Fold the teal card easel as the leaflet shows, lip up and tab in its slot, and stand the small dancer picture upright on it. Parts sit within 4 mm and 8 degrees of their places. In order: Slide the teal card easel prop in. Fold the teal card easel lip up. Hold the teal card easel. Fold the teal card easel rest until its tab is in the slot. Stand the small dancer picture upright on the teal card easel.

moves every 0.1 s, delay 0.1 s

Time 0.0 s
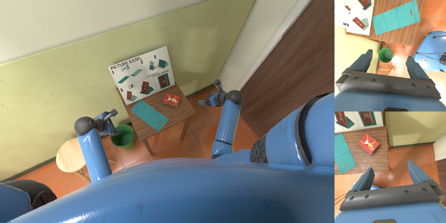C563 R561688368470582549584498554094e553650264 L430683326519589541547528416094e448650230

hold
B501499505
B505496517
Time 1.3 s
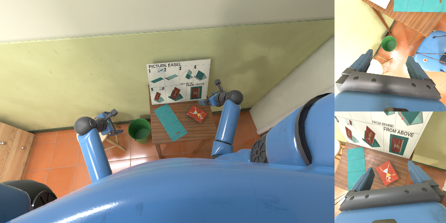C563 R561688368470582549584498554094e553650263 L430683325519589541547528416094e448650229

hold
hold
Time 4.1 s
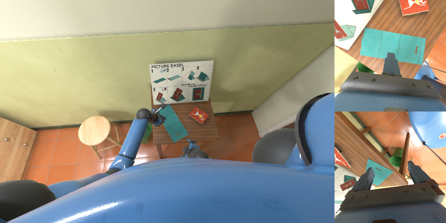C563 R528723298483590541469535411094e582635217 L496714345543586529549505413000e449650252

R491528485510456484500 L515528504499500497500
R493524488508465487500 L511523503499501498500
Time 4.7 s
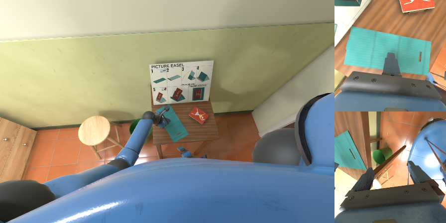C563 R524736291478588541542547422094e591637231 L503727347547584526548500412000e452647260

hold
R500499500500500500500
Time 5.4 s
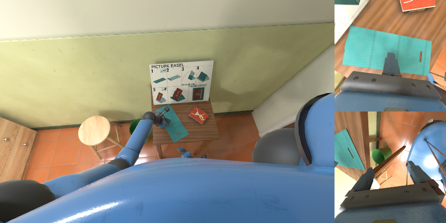C563 R524737291478588541543547423094e590637232 L503729346547584526548500412000e452647261

R499509502 L500507498
R499509503 L500503495501500499500
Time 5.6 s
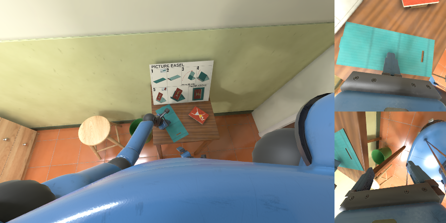C563 R524740292477588541543547423094e589638232 L504732346548584526549499413000e453647262

R498508503 L501503490501500499500
R498508504 L501503485501500498500
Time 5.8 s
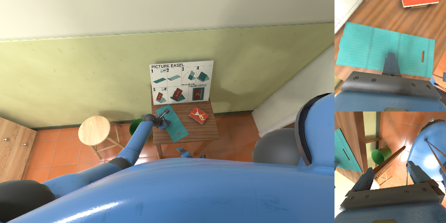C563 R524742292477588541543547423094e587639232 L504732346549583528549500413000e453647262

R497507506 L501503482501500497500
R498504505 L501503483500501497500
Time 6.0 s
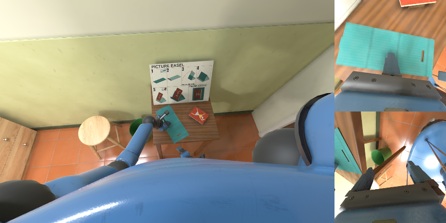C563 R523743293478588541543547423094e585640232 L504732343550582529549501413000e452648258

R498502504 L500503486500501498500
L500503492
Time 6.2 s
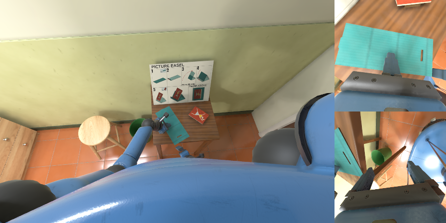C563 R523745294477588541543547423094e583640232 L504732340552580530549501413000e450649255

hold
hold
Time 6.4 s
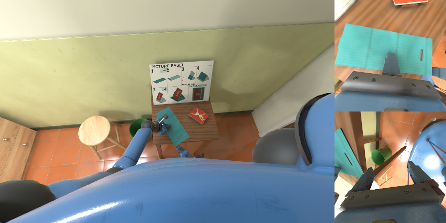C563 R523745295478588541543547423094e583641232 L504732339553579530549501413000e450649253

R500496505501499501500 L500504499499499499500
R500490509501498501500 L500504500500498498500
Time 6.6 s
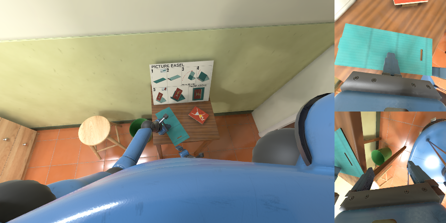C563 R523745295478588541543547423094e583641232 L504732338553580530549501413000e450649253

R500482507500498500500
R498475506 L500504500501499499500
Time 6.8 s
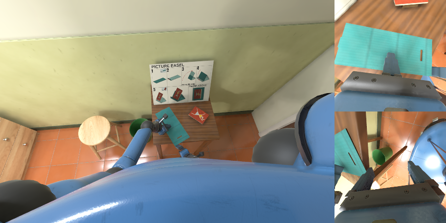C563 R522743297476588541543548424094e580640229 L504732339554578531550500413000e450649253

R494466511 L500504500501500497500
R490459518 L500504500501500496500
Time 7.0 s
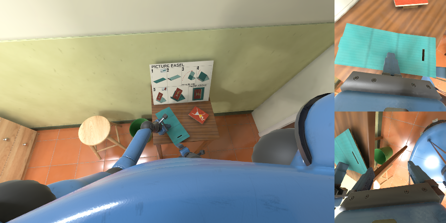C563 R523739298476588541545547424094e581639227 L504732339554578532551500414000e450649253

R485459526 L500504500502500496500
R485468528 L500504499503500495500
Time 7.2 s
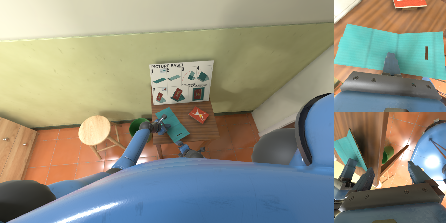C563 R520728301476588541545547424093e581638225 L504732339557575533551500414000e449649253

R496495508 L500504499503500493500
R509522484 L499504498503500493500
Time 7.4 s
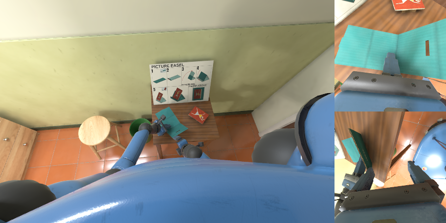C563 R518722305476588541545548424094e578640225 L504732339559573535551500414000e449650252

R515539476 L501504492
R512543481 L503504484
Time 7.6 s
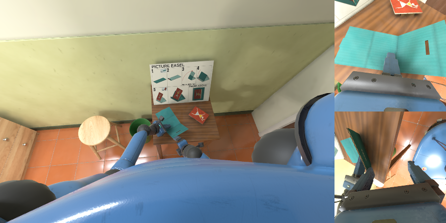C563 R519725303476588541545547424094e580639224 L504731339564567538551500414000e449650251

R507539488 L505505475
R503530494 L507506471498501503500
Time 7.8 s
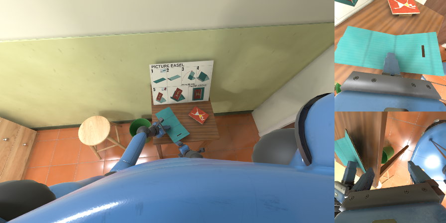C563 R521735299476588541544547424094e581639226 L504731336564567538551500414000e447650249

L505510478494501508500
R499499501 L502512491491500513500
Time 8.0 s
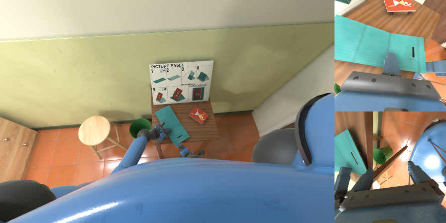C563 R522742297476588541544547424094e580640229 L506731330563568538551500414000e446650244

R499489504499500499500 L501513496492500513500
R498484507498500499500 L500514496494501509500
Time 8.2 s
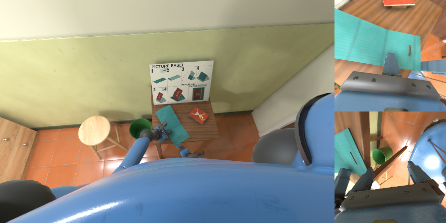C563 R523742298476588541545547424094e580641229 L507732330557575534551500414000e447650244

R497485508497500499500 L500514496496501505500
R495488508495500498500
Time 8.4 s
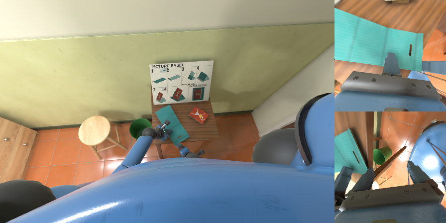C563 R522740298477589539545545423092e579640228 L507732330552579532551501414000e447650245

R494490510493501496500
R493490513492501496500
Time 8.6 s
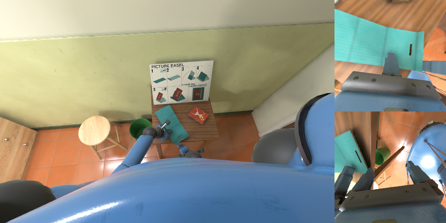C563 R522738299479591535546541421092e578641228 L507732330551580532551502414000e448650246

R493493513491500496500
R492497514491500495500
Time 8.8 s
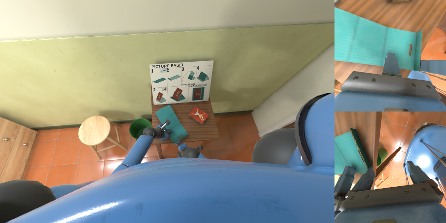C563 R521736300483594529547534419092e575642229 L507732330551580532551501414000e448650246

R494501512492500496500
R495504509494500497500
